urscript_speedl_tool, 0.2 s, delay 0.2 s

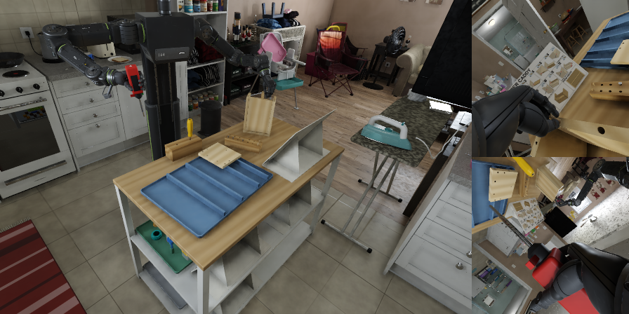R -349 410 1036, 69 1 -73, 73 0 69, 30, tips 12 -1 106, 22 45 100, 4 38 100, -12 39 99, -24 48 90. L 226 591 1491, 5 100 -5, -53 7 85, 0, tips 13 -33 104, 20 -46 105, 5 -42 103, -8 -35 50, -18 -34 45. Base. Camera 1646, 4 57 82, 100 -7 0

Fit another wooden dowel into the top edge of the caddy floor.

speedl(in_tool([0.000, 0.000, 0.000, 0.00, 0.00, 0.00]), a=5) # right
rq_move(207) # right
set_thumb([0.000, 0.000, 0.000]) # right
set_index([0.000, 0.000, 0.000]) # right
set_middle([0.000, 0.000, 0.000]) # right
set_ring([0.000, 0.000, 0.000]) # right
set_little([0.000, 0.000, 0.000]) # right
speedl(in_tool([0.000, 0.000, 0.000, 0.00, 0.00, 0.00]), a=5) # left
rq_move(187) # left
set_thumb([0.000, 0.000, -0.001]) # left
set_index([-0.009, -0.002, 0.000]) # left
set_middle([0.001, 0.001, -0.001]) # left
set_ring([0.000, 0.000, 0.008]) # left
set_little([0.000, 0.000, 0.000]) # left
set_base([0.000, 0.000, 0.00])
